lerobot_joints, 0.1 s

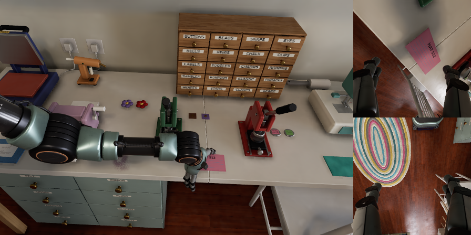R joints 57 0 59 0 -116 -90, 657 -237 322, 0 0 -100, 0 100 0, 126, tips 0 -75 146, 12 74 147, -12 74 147. L joints 24 14 59 -5 -65 -129, 597 431 45, 27 31 -91, 54 73 41, 126, tips 0 75 145, 12 -74 147, -12 -74 147. Torso joints 849. Camera 505 -22 749, -1 71 -71, 100 4 3
{"right_j1.pos": 57.1, "right_j2.pos": -0.1, "right_j3.pos": 58.6, "right_j4.pos": -0.1, "right_j5.pos": -115.6, "right_j6.pos": -90.0, "right_grip.pos": 100, "right_thumb_x.pos": 0.0, "right_thumb_y.pos": -74.9, "right_thumb_z.pos": 145.6, "right_index_x.pos": 11.5, "right_index_y.pos": 73.6, "right_index_z.pos": 146.7, "right_middle_x.pos": -11.5, "right_middle_y.pos": 73.6, "right_middle_z.pos": 146.7, "left_j1.pos": 23.7, "left_j2.pos": 13.6, "left_j3.pos": 59.0, "left_j4.pos": -5.1, "left_j5.pos": -65.5, "left_j6.pos": -129.0, "left_grip.pos": 100, "left_thumb_x.pos": 0.0, "left_thumb_y.pos": 75.1, "left_thumb_z.pos": 145.5, "left_index_x.pos": 11.5, "left_index_y.pos": -74.1, "left_index_z.pos": 146.5, "left_middle_x.pos": -11.5, "left_middle_y.pos": -74.1, "left_middle_z.pos": 146.5, "t1.pos": 848.7}

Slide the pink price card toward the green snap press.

{"right_j1.pos": 57.1, "right_j2.pos": -0.1, "right_j3.pos": 58.6, "right_j4.pos": -0.1, "right_j5.pos": -115.6, "right_j6.pos": -90.0, "right_grip.pos": 100, "right_thumb_x.pos": 0.0, "right_thumb_y.pos": -74.9, "right_thumb_z.pos": 145.6, "right_index_x.pos": 11.5, "right_index_y.pos": 73.6, "right_index_z.pos": 146.8, "right_middle_x.pos": -11.5, "right_middle_y.pos": 73.6, "right_middle_z.pos": 146.8, "left_j1.pos": 24.6, "left_j2.pos": 13.6, "left_j3.pos": 56.3, "left_j4.pos": -4.8, "left_j5.pos": -67.3, "left_j6.pos": -128.6, "left_grip.pos": 100, "left_thumb_x.pos": 0.0, "left_thumb_y.pos": 75.1, "left_thumb_z.pos": 145.4, "left_index_x.pos": 11.5, "left_index_y.pos": -74.1, "left_index_z.pos": 146.5, "left_middle_x.pos": -11.5, "left_middle_y.pos": -74.1, "left_middle_z.pos": 146.5, "t1.pos": 848.7}
